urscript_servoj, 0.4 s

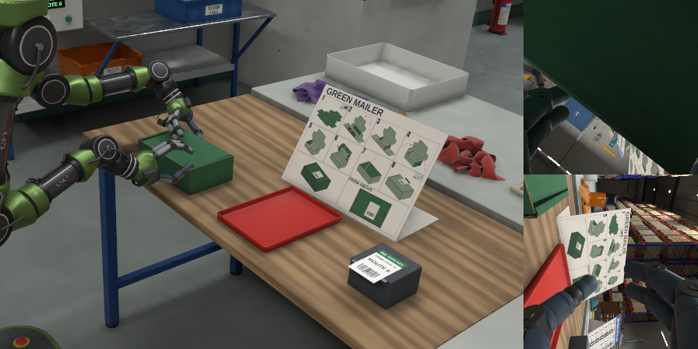R joints -18 -26 128 -31 -56 32, 505 -205 930, 98 -17 7, -5 11 99, 26, tips 0 -22 146, 12 21 146, -12 21 146. L joints -2 35 58 41 -71 -147, 669 19 852, -27 -84 -47, 84 3 -54, 78, tips 0 49 146, 12 -45 147, -12 -48 147. Torso joints 564. Base. Camera -437 -1547 1748, 59 66 -46, 77 -64 7
servoj([-0.3064, -0.4589, 2.2313, -0.5470, -0.9824, 0.5548]) # right
rq_move(203) # right
set_thumb([0.000, -0.022, 0.146]) # right
set_index([0.012, 0.021, 0.146]) # right
set_middle([-0.012, 0.021, 0.146]) # right
servoj([-0.0271, 0.6039, 1.0067, 0.7079, -1.2362, -2.5740]) # left
rq_move(97) # left
set_thumb([0.000, 0.049, 0.146]) # left
set_index([0.012, -0.045, 0.147]) # left
set_middle([-0.012, -0.048, 0.147]) # left
set_torso([0.564])
set_base([0.000, 0.000, 0.0000])

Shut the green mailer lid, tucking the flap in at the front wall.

servoj([0.0697, -0.3817, 2.2498, -0.4381, -1.1790, 0.3311]) # right
servoj([-0.0252, 0.5983, 1.0062, 0.7124, -1.2293, -2.5911]) # left
rq_move(98) # left
set_index([0.012, -0.043, 0.147]) # left
set_base([0.000, 0.000, -0.0001])
